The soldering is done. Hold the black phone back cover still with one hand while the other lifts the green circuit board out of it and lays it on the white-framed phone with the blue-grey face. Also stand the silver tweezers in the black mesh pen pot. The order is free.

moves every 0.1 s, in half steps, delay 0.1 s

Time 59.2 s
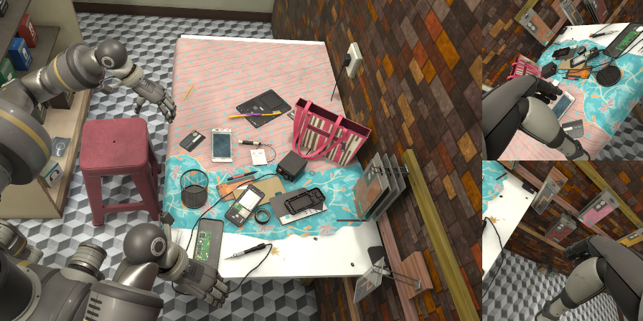C553 R502697315500600500597500478080t513490603i518589604m503590605r489590602l476588586e454672246 L461701434500600500403500522081t513510603i518411604m503411605r489410602l476412586e371695437

hold
Lm500501500
Li498500500m500516499r500509501l500502501
R500500500 Li497500500m500537488r500536496l502520506
L500500500i496500500m501546468r502553473l505545497
Li497500500m502534464r502542457l506551473
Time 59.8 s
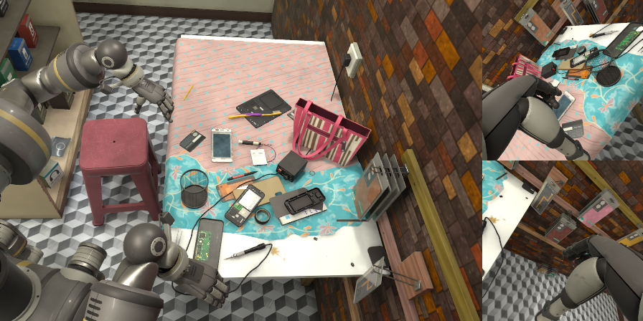C553 R502697315500600500597500478080t513490603i518589604m503590605r489590602l476588586e454672246 L461701434500600500403500522072t513510603i515411604m503440598r489436601l478426591e371695437

Lm501514474r502519463l503530461
Lr501503482l502509469
Lm500501494l500500489
Lr500499496l501500496
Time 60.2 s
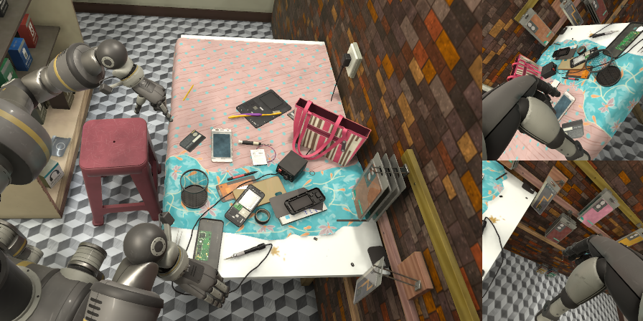C553 R502697315500600500597500478080t513490603i518589604m503590605r489590602l476588586e454672246 L461701434500600500403500522061t513511603i513411604m505463566r492467559l482468553e371695437

Rm500499500
Ri498500500m500484499r500491501l500498501 Lr500500498
Ri496500500m500463488r500464495l502480506 Lr500500499l500500499
Ri496500500m501454468r502447472l505455497
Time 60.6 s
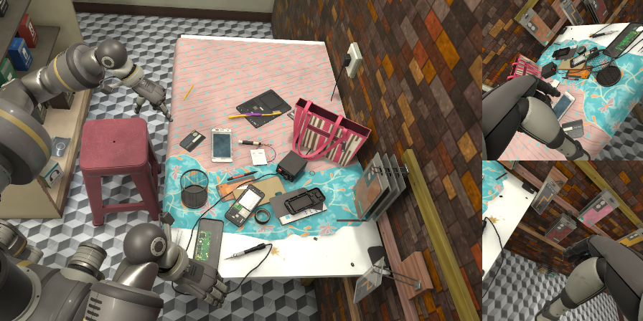C553 R502697315500600500597500478080t513490603i517589604m503579605r489583603l477586587e454672246 L461701434500600500403500522061t513511603i513411604m505464563r492466556l483467550e371695437

Rm502466464r502458456l506449473
Rm501486474r502482464l503470461
Rl502491469
Rm500499494l500500489
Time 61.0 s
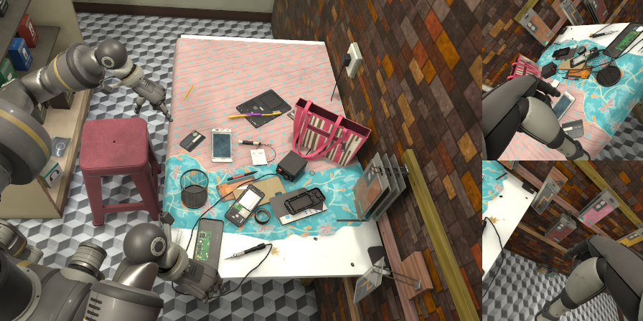C553 R502697315500600500597500478060t513489603i513588604m505537567r491533561l482532558e454672246 L461701434500600500403500522061t513511603i513411604m505464563r492466555l482467550e371695437

Ri499499500r500500496l500500496
R500502502t500503501i499496501 L503502495500502500500t500496501i500503501
R501506504502498500500t500505501i500495501e501492496 L507502488500506500500t500493501i500507501
R500512508504496501500t500504501i500496500e501490494 L516506474500512500500t500491499i500509498
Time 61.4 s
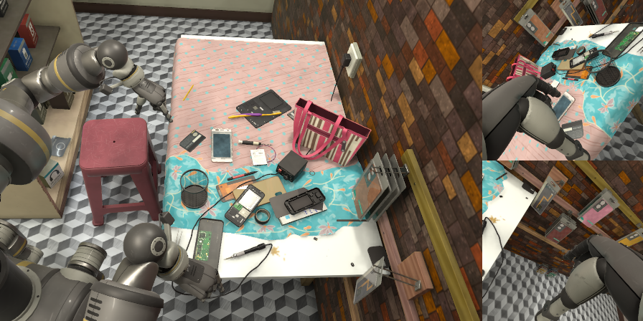C553 R502697315500600500597500478056t513491604i513583606m505536563r492533556l482533551e454672246 L462701433500600500403500523057t513508604i513413605m505464563r492466555l482467550e371695437

R499516513504494501500t500504500i500499499e499494494 L525510459500516498500t500491494i500510493
R500524518506490501500t500506500i500502499e498506499 L536514442498524499500t500490489i500509489
R501530522511488502500i500503498 L545518428498530499500t500490488i500509489
R500540527513486503500t500505500i500503498 L551522418498536499500t500490492i500509493
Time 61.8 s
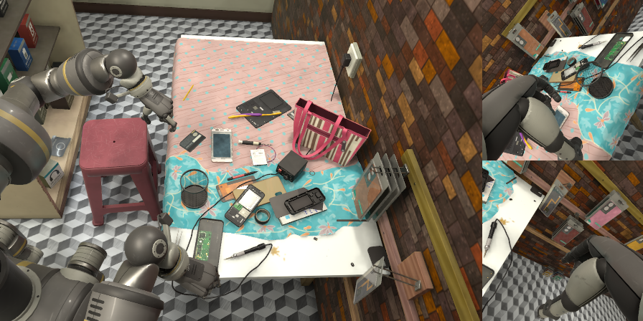C553 R502701318499600504599502483046t513498604i513577607m505536563r492533556l482533550e454671246 L468703424501600499407501537037t513495596i513428596m505464563r492466555l482467550e376694439

R499546531513484503500t500505500i500504498 L554520414498538499500t500496499i500503500m500500499
R500550537515482503500t500505500i500508498 L556520413498538499500t500488498i501511497m500500498r500500498l500499498
R501554539517482502500t500505500 L556522413498536499500t500500499i500502499m501500500r499500500l500499500
R501556539517482502500t500505500 L555522411498538499500t500500498m500500501r500500501l500500501
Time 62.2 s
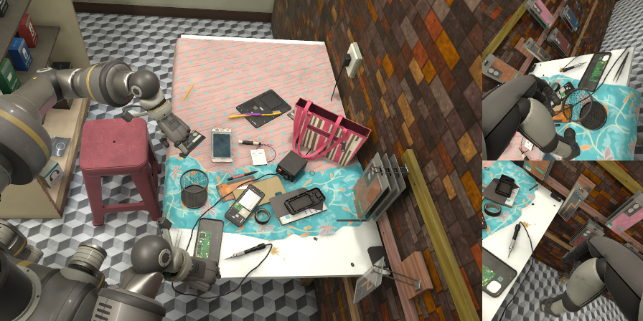C553 R502711326495599514600505496042t513504604i513580606m505536563r492533556l482533550e452677246 L480708405501600498421502561020t513484592i514438591m505464562r492466554l482467549e390690445

R501554539517480502500t500504500 L555522411497538497500r500500501
R499546533515484501500t500504500 L546518426497532497500
R499534523511488502500 L535514447498522499500
R500526518506492501500t500503500 L525510459498518499500e555442508
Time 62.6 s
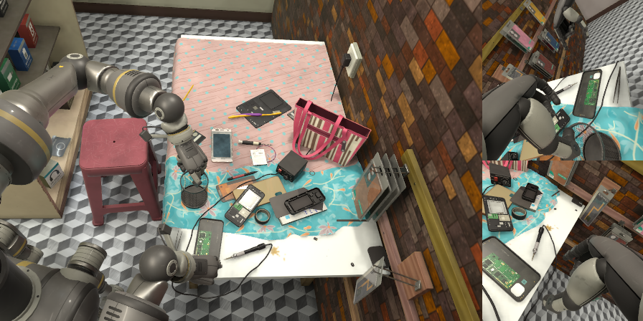C553 R502722333492597524599506509038t513509604i513583606m505536563r492533556l482533550e450684247 L491712388501600496439504579024t513486590i513436591m505464563r492466556l482467550e410680449

R502524516506492501500 L522510462498516499500e553428508
R500524516506492501500t500502500 L523512466498516499500e554434502
R499524515507494503500t500502500 L522514470500514498500e543480492
R501520514506494501500t500502500 L519516475500514498500
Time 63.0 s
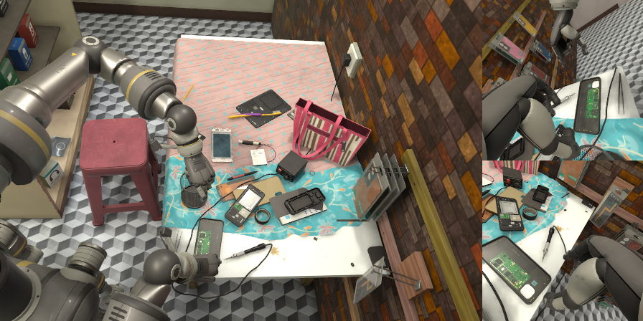C553 R502727337489595528599507515036t513511604i513584606m505536563r492533556l482533550e449688249 L496715381502600495449505586024t513486590i513435591m505464563r492466556l482467550e422666451

R499520513506494501500t500502500 L515520474498514500500
R501522512504494501500 L516522472498514500500
R501524512504492501500 L518526471500516500500
R500532516506492501500t500501500 L519544469500522498500
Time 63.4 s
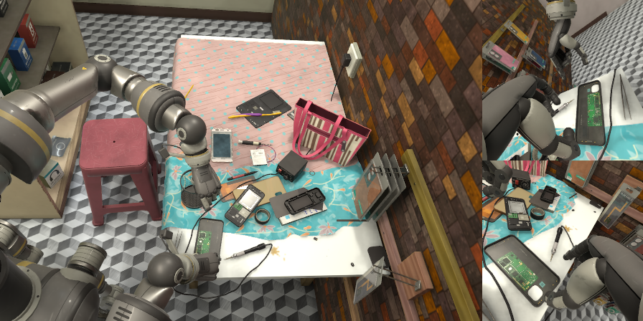C553 R502731340487594531598507520034t513513604i513584606m505536563r492533556l482533550e448690250 L499719375501600494458506590024t513486590i513435591m505464563r492466556l482467550e428677446

R500540518509492502500 L522566464498528499500
R502542516509492502500t500501500 L521582466498528499500
R501536512506494501500t500501500 L516584474500526498500
R498528509t500501500 L510574481500524498500
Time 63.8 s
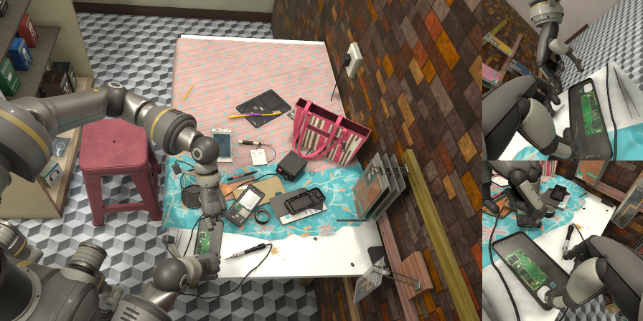C553 R502739343484592536596507526033t513514604i513584606m505536563r492533556l482533550e447694252 L504733368501600493476507597024t513486590i513435591m505464563r492466556l482467550e434692437

R499520504500498500500t500501500 L507562486500520498500
R500514500t500501500 L506542492500512500500
R500510500t500501500 L503526495500506500500
Rt500501500 L501512498500504500500
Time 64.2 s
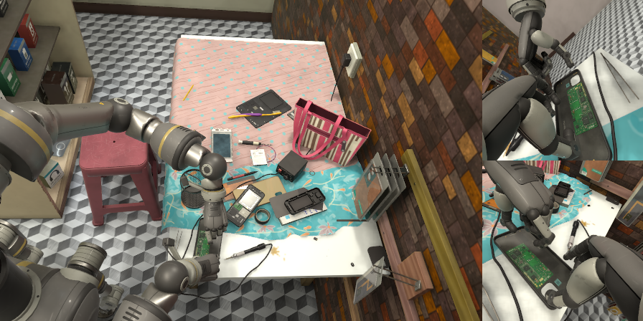C553 R501744344483592536596507527032t513515604i513584606m505536563r492533556l482533550e446696254 L505745366501600492488508599024t513486590i513435591m505464563r492466556l482467550e437699430

R500500500t500501500
Rt500501500
Rt500501500
Rt500501500
Rt500501500
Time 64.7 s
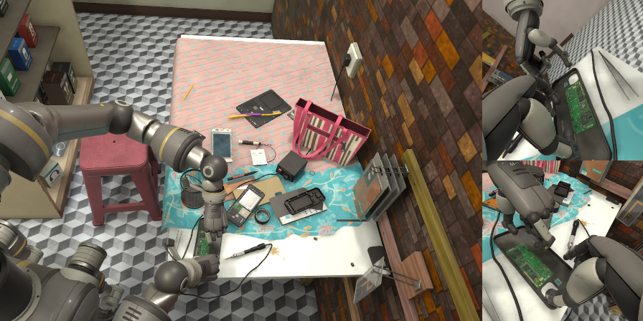C553 R501744344483592536596507527031t513516604i513584606m505536563r492533556l482533550e446696254 L505746365500600492490508599024t513486590i513435591m505464563r492466556l482467550e437700429

Rt500503499i500495501m500500499l501500499
Rt501517496i500480502m500500498r500500498l501500498
Rt500498500i500502499m501500500r500501500l501500500
Rt500497501i500507498m500500501l500500501
Rt499497502m500500501
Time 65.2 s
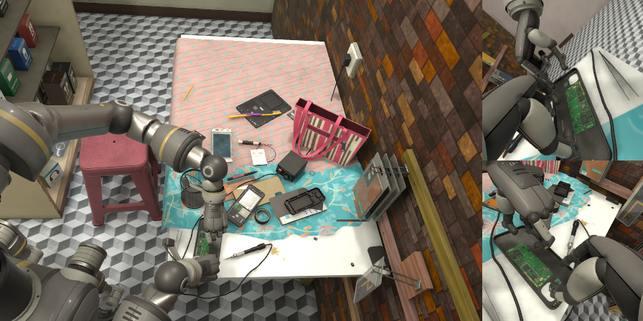C553 R501744344483592536596507527015t513525603i513569608m505536562r492533555l482533549e446696254 L505746365500600492489508599024t513486590i513435591m505464563r492466556l482467550e437700429

Rt500501501i500505498
Rt500503500i500504498
Rt500504500i500504498
Ri500508498
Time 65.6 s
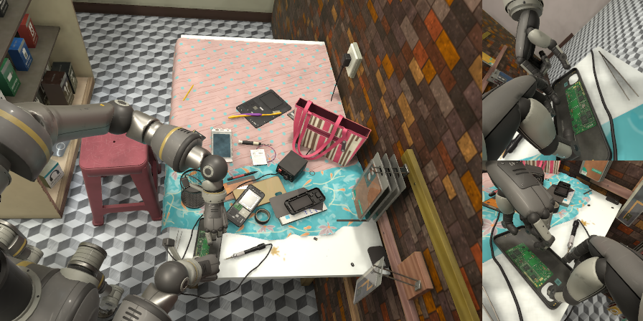C553 R501744344483592536596507527022t513521605i513577607m505536562r492534556l482533550e446696254 L505746365500600492489508599024t513486590i513435591m505464563r492466556l482467550e437700429

Rt500503500
Rt500502500
Rt500502500
Rt500502500
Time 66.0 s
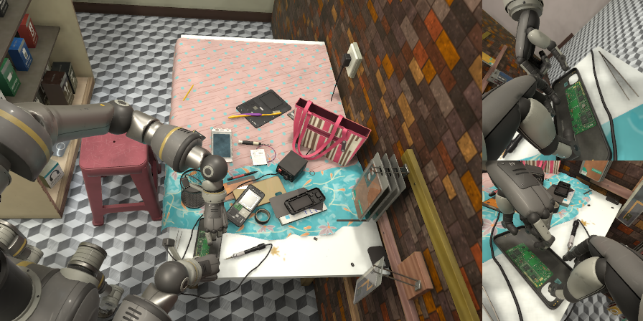C553 R501744344483592536596507527021t513526605i513582606m505536562r492534556l482533550e446696254 L505746365500600492489508599024t513486590i513435591m505464563r492466556l482467550e437700429

Rt500503500
hold
Rt500503500
Rt500503500
Rt500502499i500499500
Rt501516493i500481502m500500498r500500498l500500498
Rt499500500i500502499m500501500r500499500l500500499
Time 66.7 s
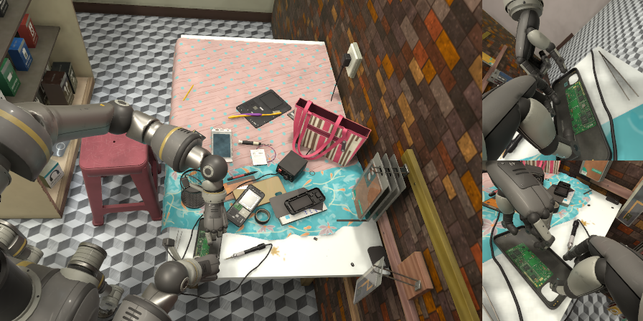C553 R501744344483592536596507527016t513531604i513582606m505536562r492534556l482533550e446696254 L505746365500600492489508599024t513486590i513435591m505464563r492466556l482467550e437700429

Rt499497502i499506498m500500501
Rm500500501r500500501l500500501
Ri500505498
Ri500504498
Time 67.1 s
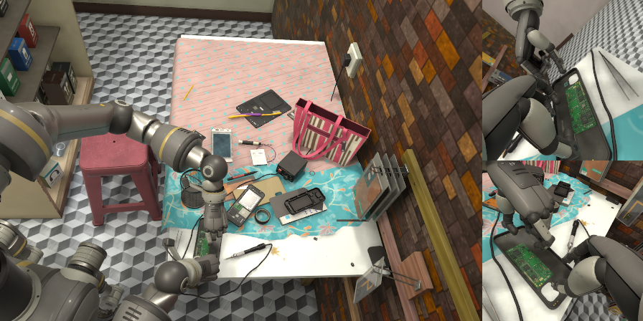C553 R501744344483592536596507527013t512531605i513577607m505537563r492534556l482533550e446696254 L505746365500600492489508599024t513486590i513435591m505464563r492466556l482467550e437700429

Ri500504498
Rt501506498i500501500
Rt503521490i501483501m500500498r500500498l501501498
Rt500499500i500506498m500500499r500500499l501500500
Ri500507498m500500501
Ri500510497m500500501r500500501
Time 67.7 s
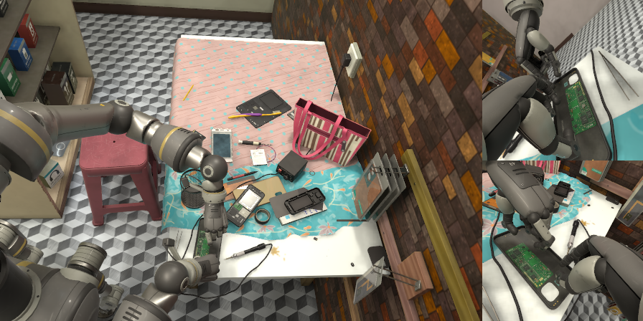C553 R501744344483592536596507527000t514543600i513570608m505537561r492534555l482533549e446696254 L505746365500600492489508599024t513486590i513435591m505464563r492466556l482467550e437700429

Ri500500499
Ri500497500
Ri499495500
Ri500496500
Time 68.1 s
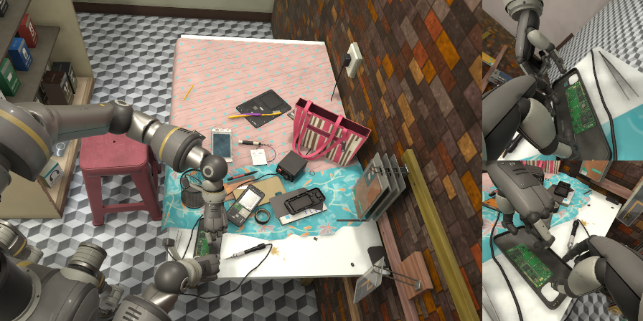C553 R501744344483592536596507527012t512532604i513578605m505537562r492534556l482533550e446696254 L505746365500600492489508599024t513486590i513435591m505464563r492466556l482467550e437700429

Ri500496500
Ri500496500
Ri500496500
Ri500496500
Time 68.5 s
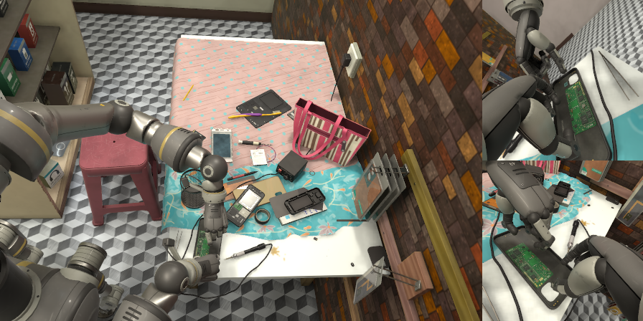C553 R501744344483592536596507527010t512532604i513571605m505537562r492534556l482533550e446696254 L505746365500600492489508599024t513486590i513435591m505464563r492466556l482467550e437700429

Ri500495500
Ri500495500
Ri500495500
Ri500495500
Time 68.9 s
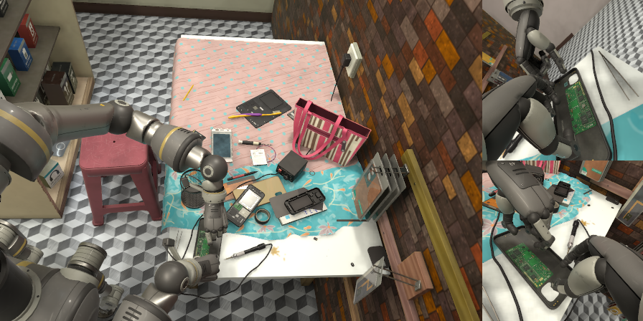C553 R501744344483592536596507527007t512532604i513566606m505537562r492534556l482533550e446696254 L505746365500600492489508599024t513486590i513435591m505464563r492466556l482467550e437700429

Ri500494500
Ri500494500
R500502500i500494500 L500502500
Ri500494500 L500504500
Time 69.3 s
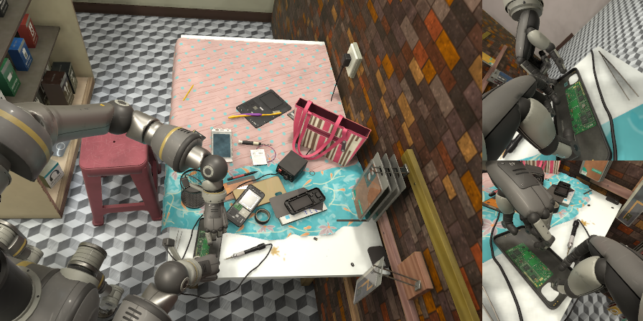C553 R501744344483592536596507527003t512532604i513559606m505537562r492534556l482533550e446696254 L505746365500600492489508599024t513486590i513435591m505464563r492466556l482467550e437700429

R500506502i500494500 L500508498500498500500
R500508502i500494500 L500512498
R500510502i500494500 L498516499
R500510502502500500500t501507497i501491497 L498516500500498498500
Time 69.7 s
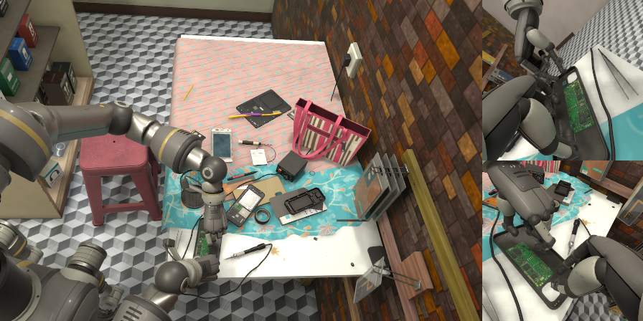C553 R502745344483592536596507527000t512532604i513552606m505537562r492534556l482533550e446696254 L505748365501600492489508599024t513486590i513435591m505464563r492466556l482467550e437701428

R501510504t503522490i504477489m500500498r500500498l500500498 L500514500
R501510504t501502499i501496499m500500499r500500499l500501500 L500510500
R501508504500498498500t500503499i500495499m500500497r500500497l500500498 L500508498
R500506502t500498500i499500500l500500498
